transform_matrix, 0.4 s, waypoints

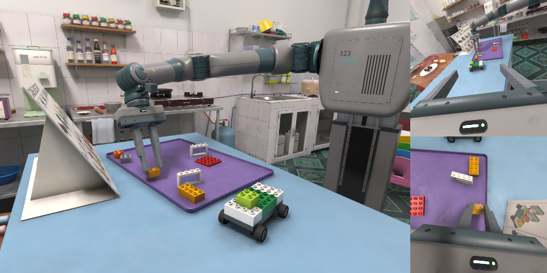R 751 -329 884, 7 43 -90, 98 -18 0, 30. L 563 304 1109, 25 -90 -35, -97 -20 -17, 128. Base. Camera 1102 204 1135, -70 -67 -26, -69 72 1
right matrix: 0.159 0.985 0.074 0.751 0.885 -0.175 0.431 -0.329 0.437 -0.003 -0.899 0.884; gripper: 0.030
left matrix: -0.082 -0.966 0.246 0.563 -0.377 -0.199 -0.904 0.304 0.922 -0.167 -0.348 1.109; gripper: 0.128
base: 0.000 0.000 0.000

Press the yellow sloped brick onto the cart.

right matrix: 0.511 0.823 0.249 0.724 0.741 -0.568 0.357 -0.231 0.435 0.003 -0.900 0.937; gripper: 0.020
left matrix: -0.083 -0.965 0.247 0.562 -0.378 -0.199 -0.904 0.304 0.922 -0.168 -0.348 1.109
